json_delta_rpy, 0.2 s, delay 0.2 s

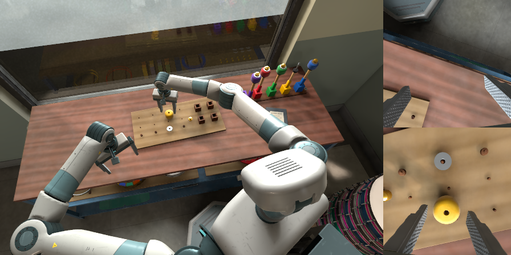R 767 -132 79, 0 0 -100, 73 68 0, 68. L 570 235 253, 0 0 -100, 0 100 0, 128. Base. Camera 99 210 1176, 39 -30 -87, -62 -78 -1

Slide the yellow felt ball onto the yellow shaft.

{"right": {"position": {"x": 1.1, "y": -1.6, "z": -16.3}}}
